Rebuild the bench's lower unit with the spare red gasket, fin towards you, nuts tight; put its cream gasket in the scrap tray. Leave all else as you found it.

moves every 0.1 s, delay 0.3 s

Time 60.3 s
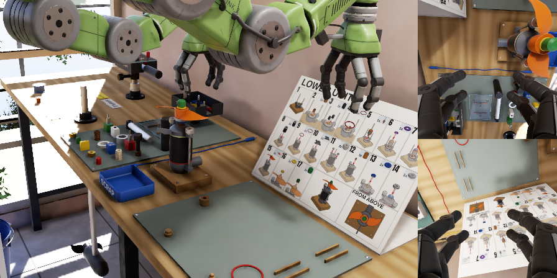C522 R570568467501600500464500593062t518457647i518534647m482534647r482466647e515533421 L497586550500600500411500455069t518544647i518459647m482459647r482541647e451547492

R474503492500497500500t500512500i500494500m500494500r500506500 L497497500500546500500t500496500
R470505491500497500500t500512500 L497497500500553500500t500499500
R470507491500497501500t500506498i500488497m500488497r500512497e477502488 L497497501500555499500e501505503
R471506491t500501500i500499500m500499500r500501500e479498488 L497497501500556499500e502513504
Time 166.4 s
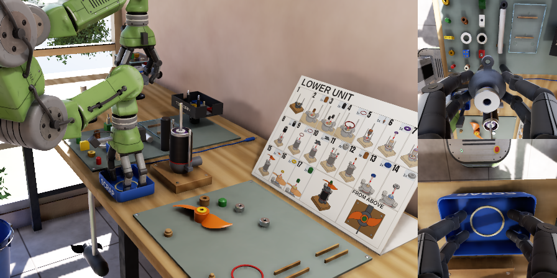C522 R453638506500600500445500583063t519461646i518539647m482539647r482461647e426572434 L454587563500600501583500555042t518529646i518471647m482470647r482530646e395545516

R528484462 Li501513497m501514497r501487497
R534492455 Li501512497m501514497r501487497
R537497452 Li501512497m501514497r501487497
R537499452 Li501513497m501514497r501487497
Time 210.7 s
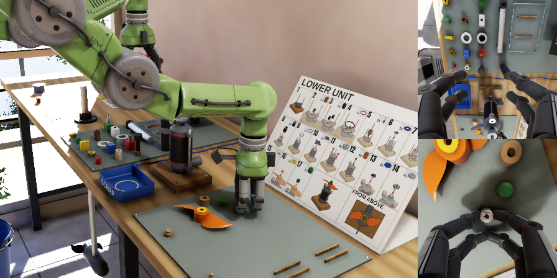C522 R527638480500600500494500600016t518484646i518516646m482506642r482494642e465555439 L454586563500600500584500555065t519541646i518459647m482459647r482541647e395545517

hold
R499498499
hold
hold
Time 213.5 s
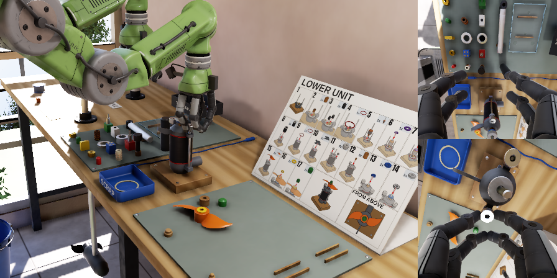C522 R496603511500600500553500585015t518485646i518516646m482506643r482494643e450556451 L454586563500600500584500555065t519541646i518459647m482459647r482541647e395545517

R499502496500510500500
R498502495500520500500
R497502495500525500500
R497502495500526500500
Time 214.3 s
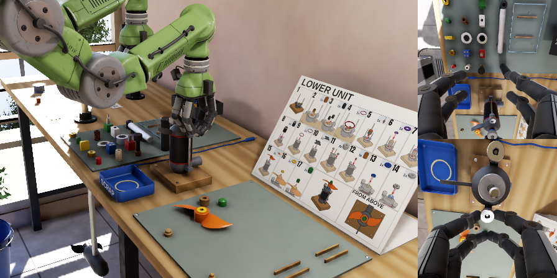C522 R495604510500600501580500560015t518485646i518516646m482506643r482494643e448558450 L454586563500600500584500555065t519541646i518459647m482459647r482541647e395545517

R498501496499516500500
hold
hold
Rt500509496i500486494m500494497r500506497
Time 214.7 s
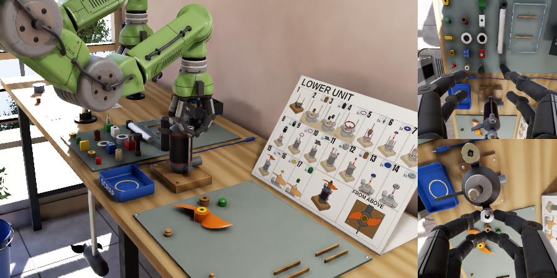C522 R494604509500600501596500528015t518485646i518516646m482506643r482494643e448559449 L454586563500600500584500555065t519541646i518459647m482459647r482541647e395545517

R500501497500499500500t500503499i500495498m500498499r500502499
R501500498500492500500t500499500i500501500m500501500r500499500
R502499498500484500500t500499500i500501500m500501500r500499500
R505498495500480500500t500498500i500502500m500502500r500498500
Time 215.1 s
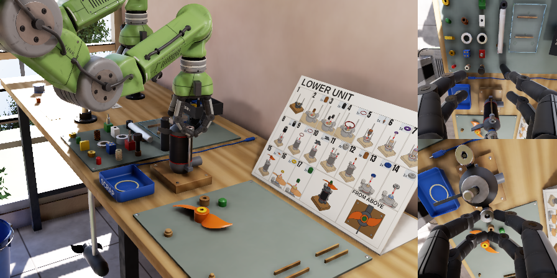C522 R494604509500600500596500528016t518484646i518516646m482506643r482494643e448559449 L454586563500600500584500555065t519541646i518459647m482459647r482541647e395545517

R508496491500481500500t500498500i500502500m500502500r500498500
R513496494500488500500m500503500r500497500
R515498500m500508502r500492502
R508499509i500501500m500509503r500491503
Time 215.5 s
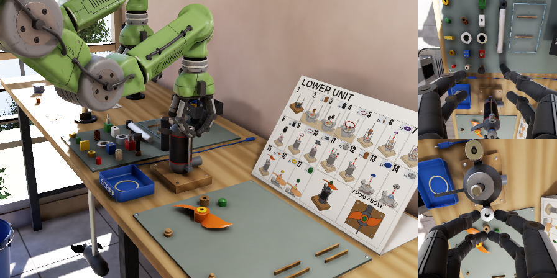C522 R496603508500600500586500550021t518482646i518518646m482508643r482492643e449558449 L454586563500600500584500555065t519541646i518459647m482459647r482541647e395545517

R497499516t500499501m500508503r500492503
R488498519m500505502
R481499520501500500500
R474499510t502509498
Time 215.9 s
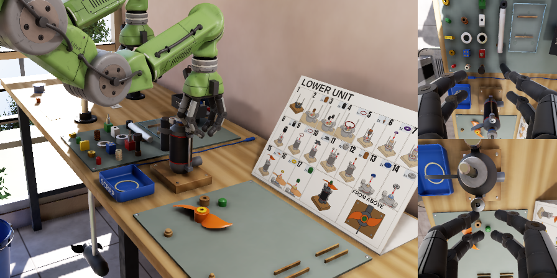C522 R500603510500600500584500554027t517477647i518520646m482517646r482483646e452555451 L454586562500600500584500555065t519541646i518459647m482459647r482541647e395545517

R472499494t502510497r500499500
R483500481t501503499m500501500
R498499476t500499500
R509501475
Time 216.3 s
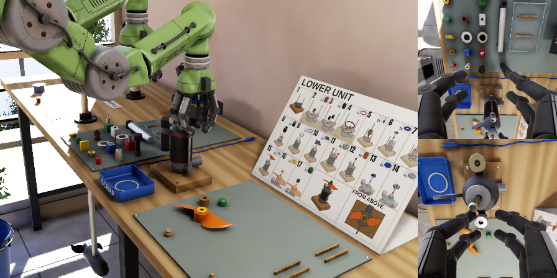C522 R492603514500600500584500555025t518479647i518520646m482519646r482481646e447558451 L454586563500600500584500555065t519541646i518459647m482459647r482541647e395545517

R516501477i500492499
R522501491i500485498
R525499508i500486497
R515498520i500497499r500499500
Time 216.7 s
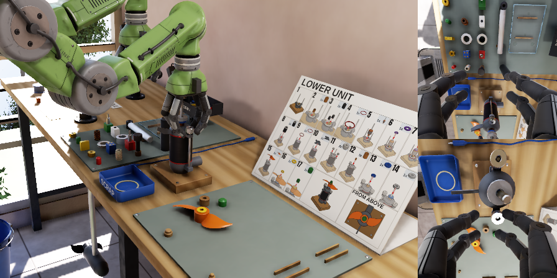C522 R493603505500600501584500554033t518480646i518529648m482520647r482480646e446561446 L454586563500600500584500555065t519541646i518459647m482459647r482541647e395545517

R500499522i500502500
R489499521
R481499519
R475499508t502511498
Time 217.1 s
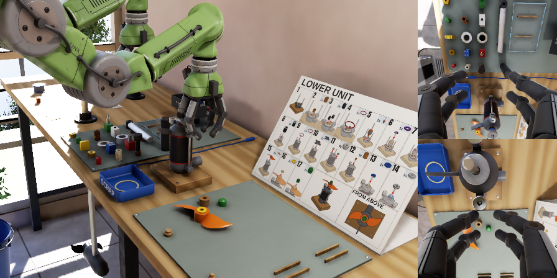C522 R500603510500600500584500554027t517476647i518518646m482520647r482480646e452555451 L454586562500600500584500555065t519541646i518459647m482459647r482541647e395545516

R473500492t502510498
R483500480t501503499
R498499476t500499500
R509501476
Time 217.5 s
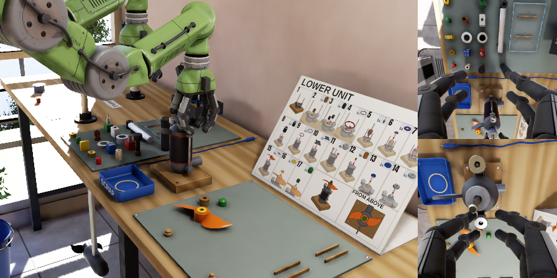C522 R491603513500600500584500554025t518481646i518522647m482520647r482479646e447558451 L454587563500600500584500555065t519541646i518459647m482459647r482541647e395545517

R516502478i500491498
R521501492i500485497
R525499508i500486497
R515498519i500497499
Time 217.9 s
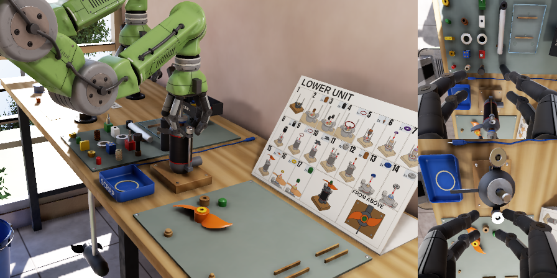C522 R492603506500600501584499554035t518480646i518531648m482520647r482479646e446561446 L454586563500600500584500555065t519541646i518459647m482459647r482541647e395545517

R500499521i500502501
R489499520
R481499519
R476499508t502510498
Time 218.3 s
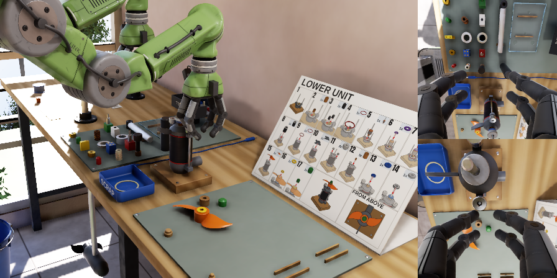C522 R500604509500600500584501554024t518478647i518518645m482520647r482479646e452555451 L454586562500600500584500555065t519541646i518459647m482459647r482541647e395545516

R473500492t501510498
R483501480t501502500
R498500476t500499500
R508501476i500495499
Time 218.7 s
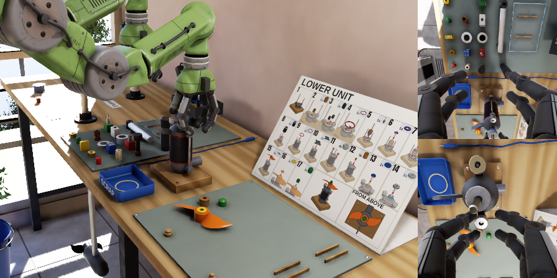C522 R492603514500600500584500554025t518480646i518520647m482520647r482479646e447558451 L454586563500600500584500555065t519541646i518459647m482459647r482541647e395545517

R516501477i500490498
R522501492i500485497
R526500508i500486496
R515498519i500497499
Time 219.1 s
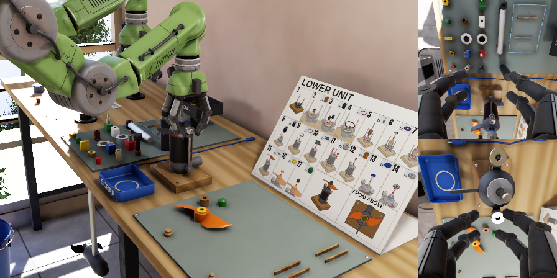C522 R492603506500600501584499554036t518480646i518531649m482520647r482479646e446561446 L454586563500600500584500555065t519541646i518459647m482459647r482541647e395545517

R500499521i500502500
R489499520i500503501
R482499520
R484499509t502510498i500501501
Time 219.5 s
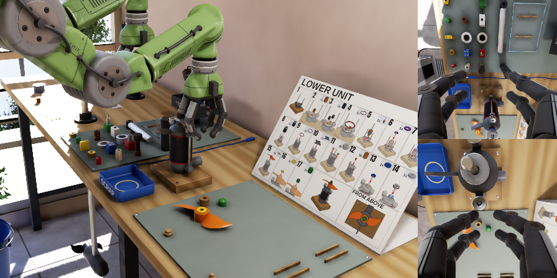C522 R500604509500600500584501554024t518478647i518518645m482520647r482479646e452555451 L454586562500600500584500555065t519541646i518459647m482459647r482541647e395545517

R487499496t501510498
R492500491t501503500
R497499493t500499500
hold
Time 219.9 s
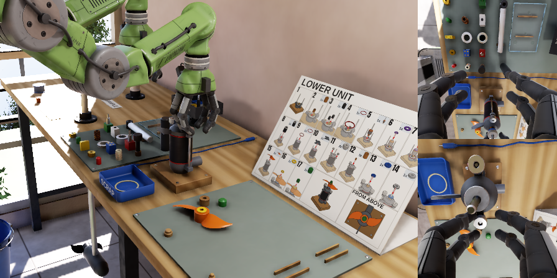C522 R494603514500600500584500554025t518479646i518520646m482520647r482479646e449556452 L454586563500600500584500555065t519541646i518459647m482459647r482541647e395545517

hold
hold
hold
hold
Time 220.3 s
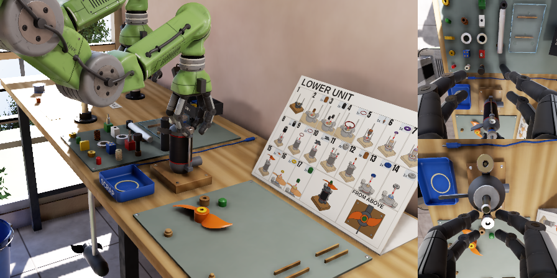C522 R493604512500600500584500554025t518480646i518520647m482520647r482479646e448557451 L454586563500600500584500555065t519541646i518459647m482459647r482541647e395545517

R500500500
hold
hold
hold
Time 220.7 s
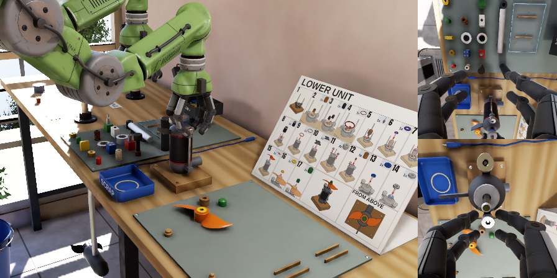C522 R493604512500600500584500554025t518480646i518520647m482520647r482479646e448557451 L454586563500600500584500555065t519541646i518459647m482459647r482541647e395545517

R490498497
R484498494
R490499488
R500500482
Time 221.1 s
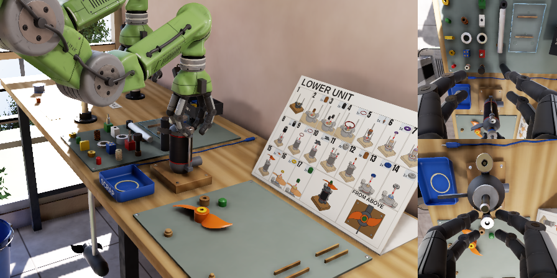C522 R493604512500600500584500554025t518480646i518520647m482520647r482479646e447558451 L454586563500600500584500555065t519541646i518459647m482459647r482541647e395545517

R509500478i500495498
R516501478i500489497
R522501491i500483496
R526500507i500485496
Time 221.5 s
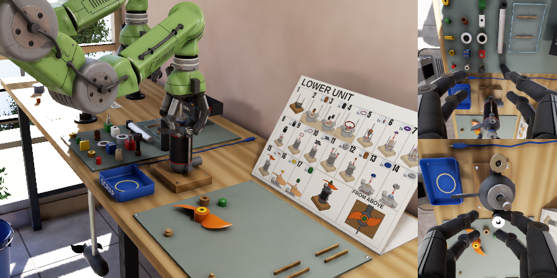C522 R490603509500600501584499554037t518480646i518532649m482520647r482479646e446561447 L453587563500600500584500555065t519541646i518459647m482459647r482541647e395545517

R515498519i500496499
R500499522i500502501
R489500521i500504502
R482499519
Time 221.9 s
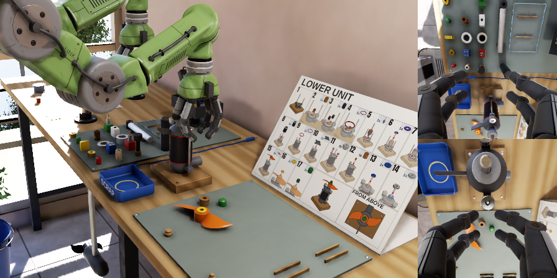C522 R499604507499600500584500554021t518480646i518516645m482520647r482479646e451556450 L454586562500600500584499555065t519541646i518459647m482459647r482541647e395545516

R476499507t502511498
R473499491t501510498
R483500480t500502500
R498500476
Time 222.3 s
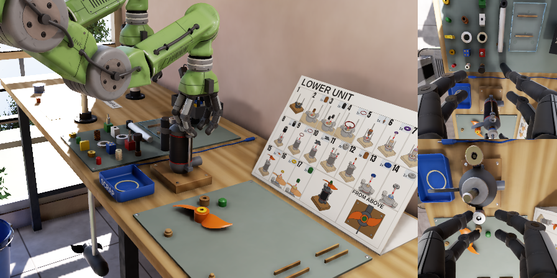C522 R493603514500600500584500554026t518478646i518520647m482520647r482479646e449556453 L454586563500600500584500555065t519541646i518459647m482459647r482541647e395545517

R508501476t500498501
R516502478i500491498
R522501492t500499500i500485497
R526500508i500486497
